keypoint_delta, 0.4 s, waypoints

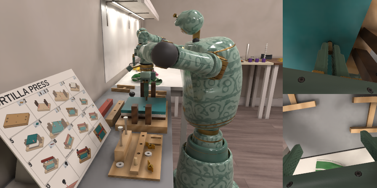R 8 216 1397, -1 100 0, -99 -1 11, 110. L 24 292 980, 0 100 0, 13 0 99, 9. Base. Camera 397, 0 29 96, 100 1 0

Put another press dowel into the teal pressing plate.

R500500500 L500503499498501494500501510 B500500500
